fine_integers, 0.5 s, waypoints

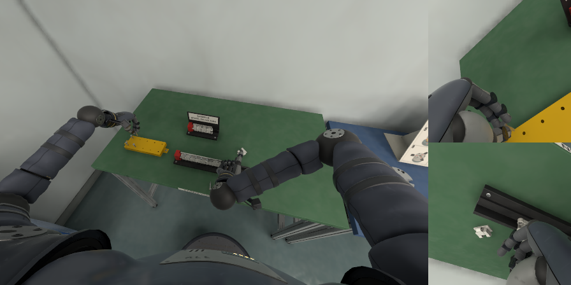R 454 -49 117, 96 -28 2, 8 18 -98, 29, tips 15 17 124, 15 77 126, 7 44 74, -10 41 66, -21 39 59. L 557 435 89, 2 4 -100, -99 12 -2, 0, tips 15 -40 125, 24 -57 126, 7 -53 125, -10 -41 61, -21 -40 55. Base. Head 7 54. Camera 123 9 651, 59 7 -81, 12 -99 0
45362,-4942,11674,-8782,14578,-12851,2870,1494,1660,12434,1495,7696,12569,655,4362,7445,-956,4064,6629,-2135,3906,5947,55747,43525,8937,-20474,23199,251,6,1501,-3972,12478,2377,-5661,12566,674,-5294,12542,-956,-4140,6094,-2125,-3981,5534,0,0,0,1155,9358

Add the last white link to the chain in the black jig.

46995,-4884,11948,-13927,14005,-16273,2884,1524,1599,12465,1496,7701,12568,654,4363,7454,-956,4067,6632,-2119,3906,5957,55751,43531,8944,-20475,23201,247,0,1507,-4505,12327,2304,-5335,12466,656,-5058,12440,-964,-4161,6087,-2091,-3981,5530,0,0,-1,1153,9358
